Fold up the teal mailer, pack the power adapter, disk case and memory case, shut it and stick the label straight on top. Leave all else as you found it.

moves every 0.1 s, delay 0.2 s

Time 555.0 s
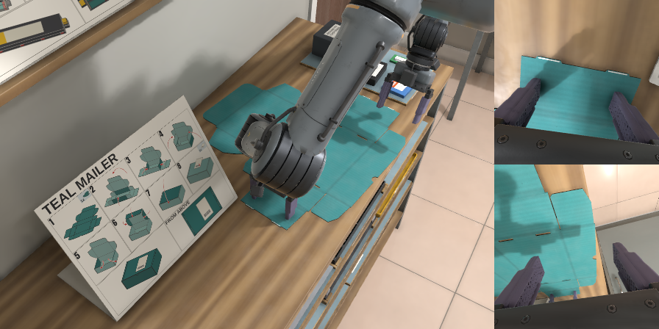C546 R597734514474591467578500437094e654633594 L511756459500600500423500563094e512647392

hold
R500500501
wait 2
R482502515502501498500
R464503529504502495500
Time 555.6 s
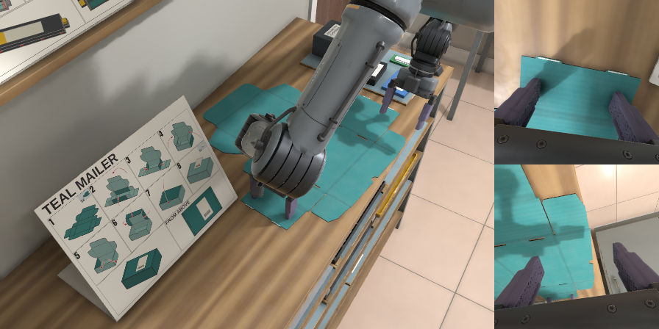C546 R598735514474591467578500437094e654633594 L511756459500600500423500563094e512647392

R455503535504502494500
R458504534504501494500
R458504534505501494500e464507505
R458504534505502494500e461507504
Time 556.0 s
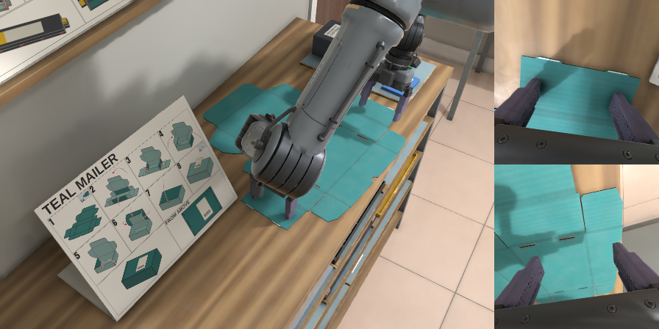C546 R581736527480594473576498435094e643635597 L511756459500600500423500563094e512647392

R457503535505502494500
R458503534504501493500
R458503533504501494500
R458504534505502494500
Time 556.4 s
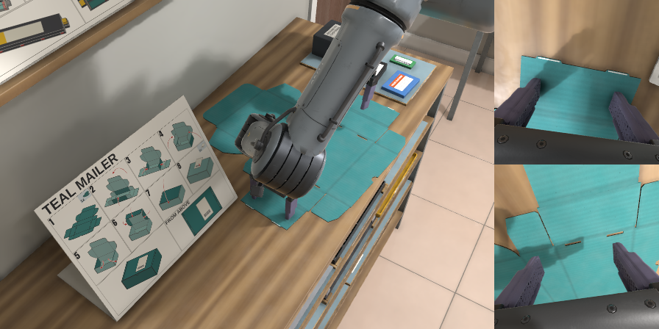C546 R562738542488597480574495433094e626638598 L511756459500600500423500563094e512647392

R459504534505502494500
R458503533505501494500
R458503534505501494500
R458503533505502494500
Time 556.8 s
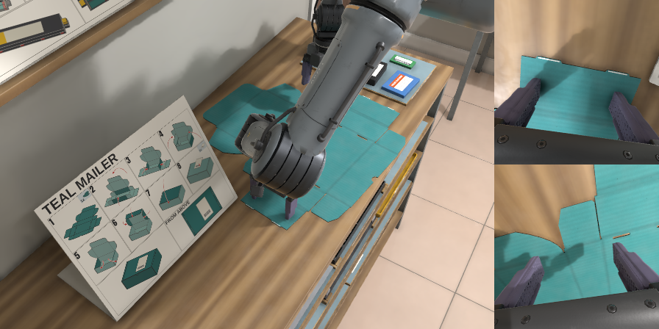C546 R544740557497599486572493431094e608640595 L511756459500600500423500563094e512647392

R459503534505502494500
R461503531504501495500
R477502520503501497500
R493500508
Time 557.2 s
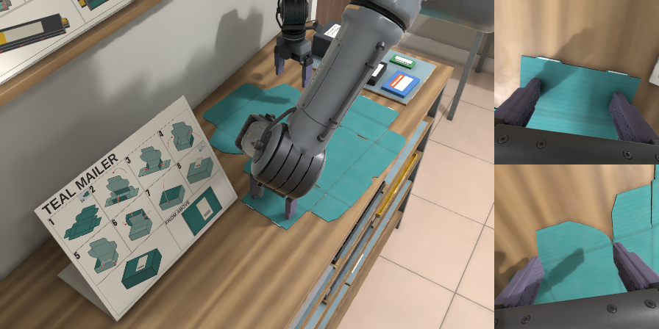C546 R525741571505600492570491429094e586638588 L511756459500600500423500563094e512647392

hold
R501500501
hold
hold
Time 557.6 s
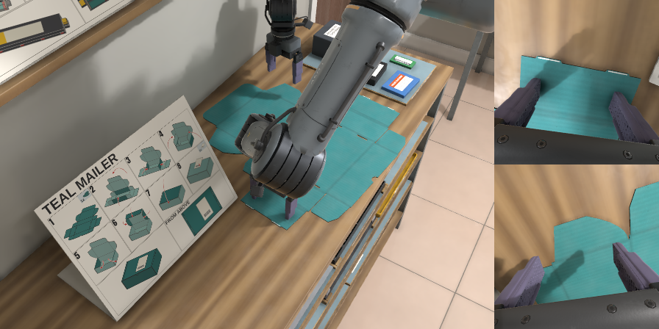C546 R523741573506600493569491428094e584637587 L511756459500600500423500563094e512647392

R501501501
hold
hold
R501500501
hold
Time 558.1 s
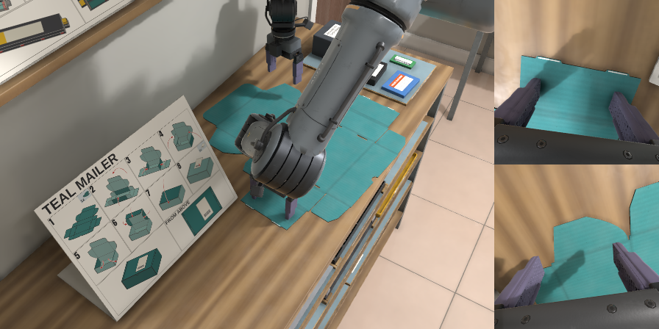C546 R524741573506600494569491428094e584638587 L511756459500600500423500563094e512647392

hold
R502512501
R503524501
R504528499500501500500
R502526500
R501520501
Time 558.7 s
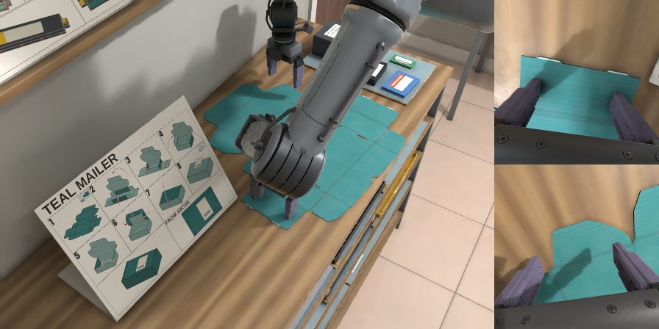C546 R525748573506600493569491428094e582640583 L511756459500600500423500563094e512647392

R501514500
R503507496
R505502490
R505502490499500499500
